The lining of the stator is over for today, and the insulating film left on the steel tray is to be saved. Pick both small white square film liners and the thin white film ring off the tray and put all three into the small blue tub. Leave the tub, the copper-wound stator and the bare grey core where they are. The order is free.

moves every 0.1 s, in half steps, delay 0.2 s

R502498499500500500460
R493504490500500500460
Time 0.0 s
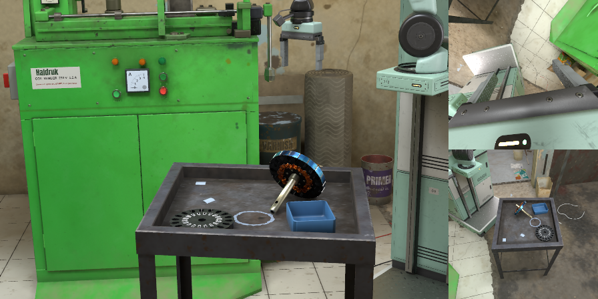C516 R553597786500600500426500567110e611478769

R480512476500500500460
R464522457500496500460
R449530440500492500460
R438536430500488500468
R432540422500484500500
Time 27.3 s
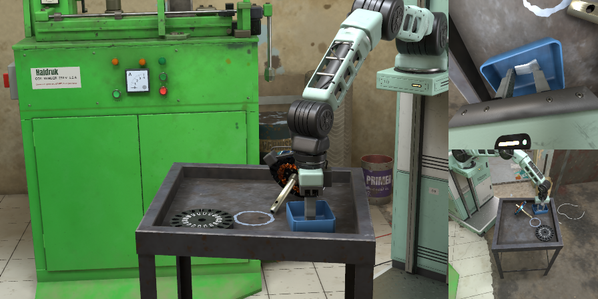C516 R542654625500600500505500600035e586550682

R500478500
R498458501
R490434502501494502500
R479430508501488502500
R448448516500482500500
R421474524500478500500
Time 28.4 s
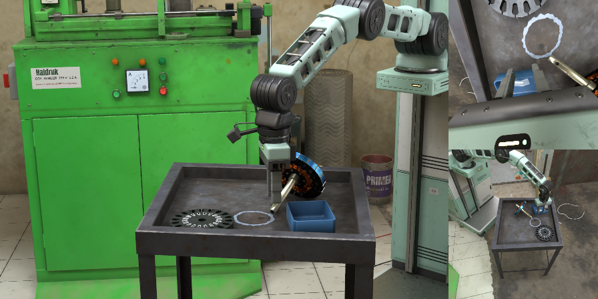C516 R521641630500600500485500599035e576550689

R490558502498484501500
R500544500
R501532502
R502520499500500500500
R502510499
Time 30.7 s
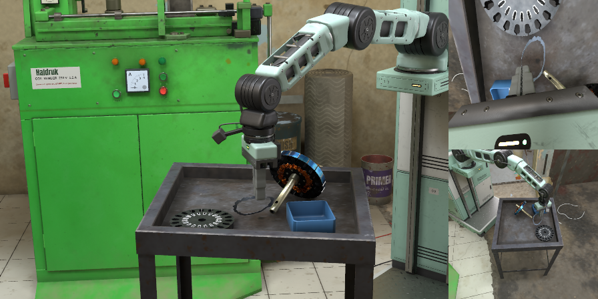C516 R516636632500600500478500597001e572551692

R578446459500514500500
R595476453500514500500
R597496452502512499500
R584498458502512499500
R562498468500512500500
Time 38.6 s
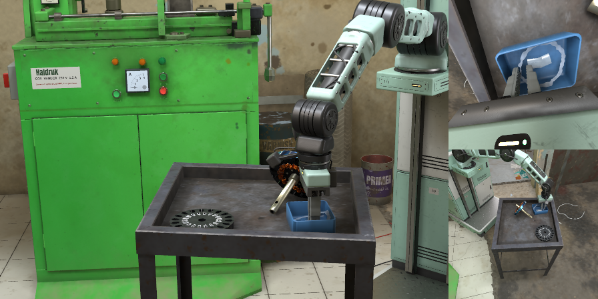C516 R544651619500600500496500600014e587553681

R501430515
R502446508
R502462504
R503478501
hold
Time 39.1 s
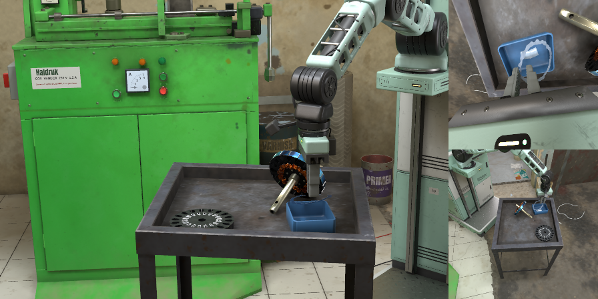C516 R543634623500600500496500600014e589538685

hold
hold
hold
R500498500500500500540
R500498500500500500540
R500498500500500500540
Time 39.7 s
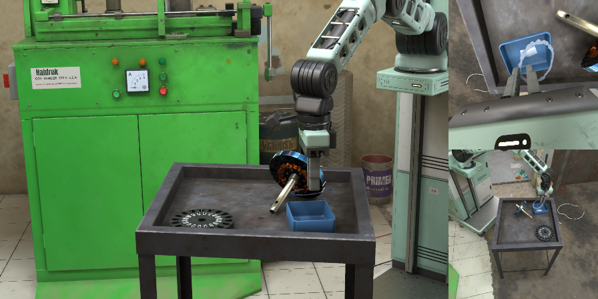C516 R543633623500600500496500600014e589537685

R503498501500500500529
hold
hold
hold
hold
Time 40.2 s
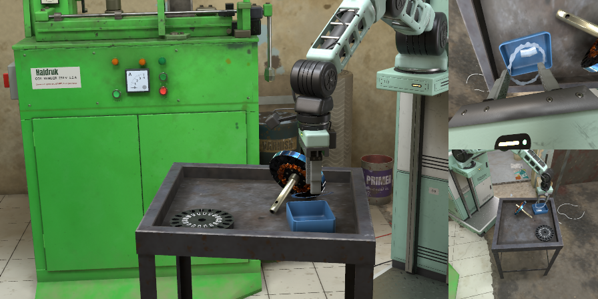C516 R544633623500600500496500600058e589537685

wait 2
R496514506
R494534512
R493558514
R496570511
R498568505
R501558502
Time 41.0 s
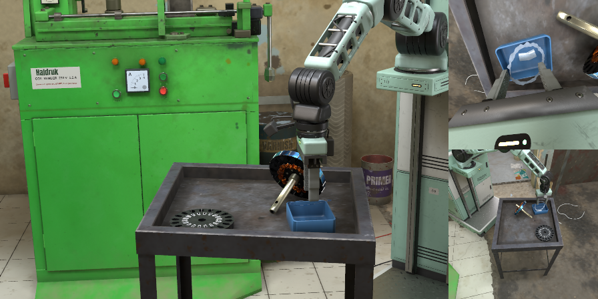C516 R542640625500600500496500600058e587542684

R501540502
R501528502
R501516502
R502510499
hold
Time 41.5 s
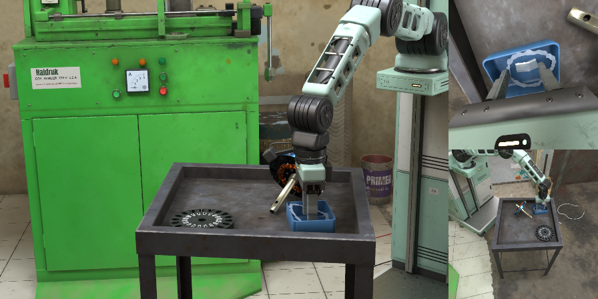C516 R542652625500600500496500600058e586549683

hold
R501498502
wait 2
R502500504500500500520
R502502504
R502502504
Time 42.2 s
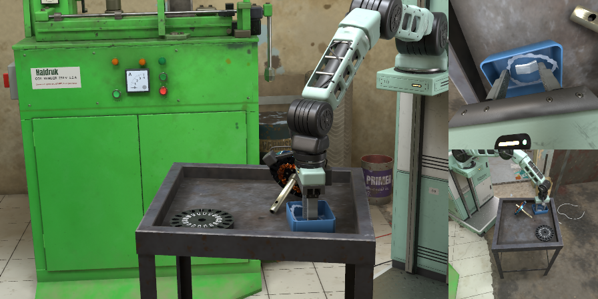C516 R542653625500600500496500600058e585549683

hold
hold
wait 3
R501488502
R501476502
R500458500
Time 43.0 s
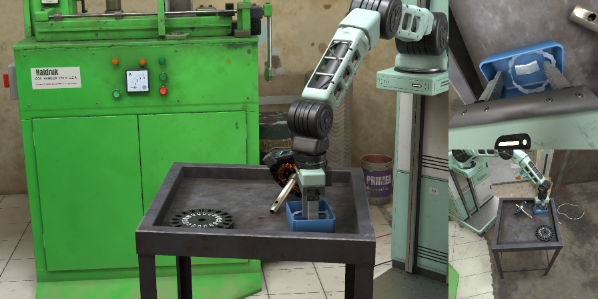C516 R542654626500600500496500600078e585549683

R500444500
R500428500
R503420501
R503428501
R503444501
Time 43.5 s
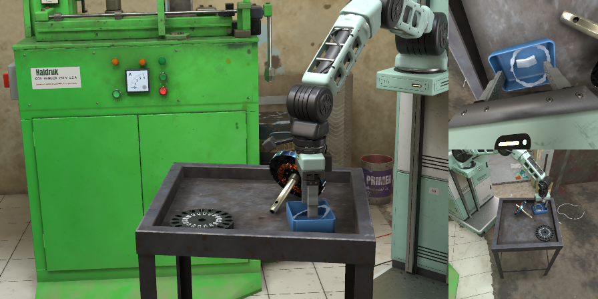C516 R542642626500600500496500600078e587540685

R501470502
hold
R500496500
hold
hold
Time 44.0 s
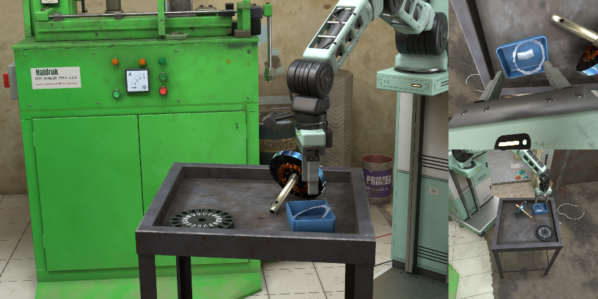C516 R542633626500600500496500600078e588536686

R503480501500500500532
R503460501
R503434501
R501424502
R500418500
R500426500
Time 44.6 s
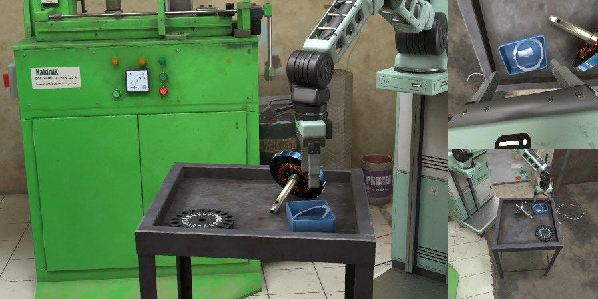C516 R542625626500600500496500600110e589530688

R502442499
R503460501
R503480501
hold
hold
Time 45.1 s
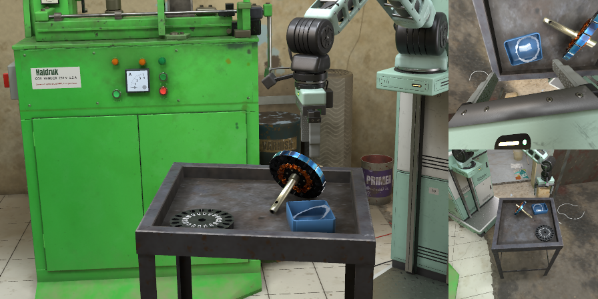C516 R542611626500600500496500600110e591525691

R501498502
hold
hold
hold
hold
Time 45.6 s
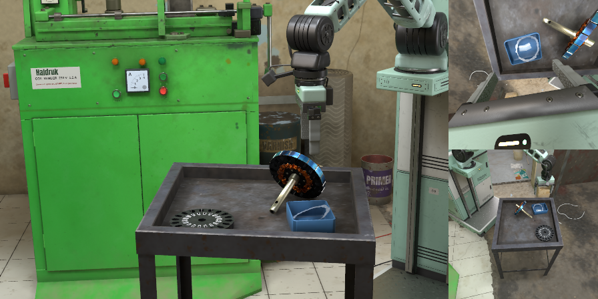C516 R542610626500600500496500600110e590525691

hold
hold
hold
hold
hold
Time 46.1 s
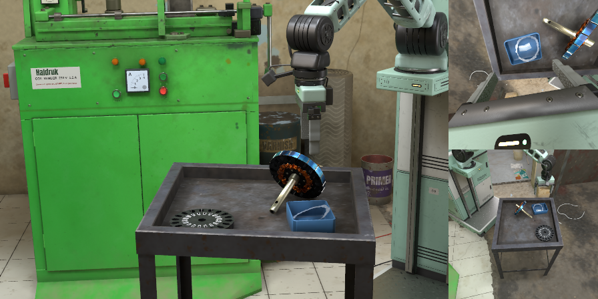C516 R542610626500600500496500600110e590525691

done
